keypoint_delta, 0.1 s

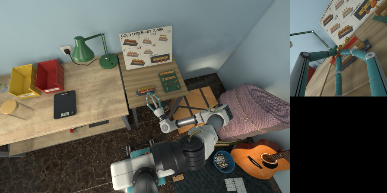R 26 997 475, -44 -2 90, 12 99 8, 7, tips 0 -10 200, 9 5 199, -8 5 199. Base. Camera 1052, 0 91 41, 100 0 0

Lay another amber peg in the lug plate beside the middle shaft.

R498500506500507501499494500t500506498i499496499m500496500 B500500500
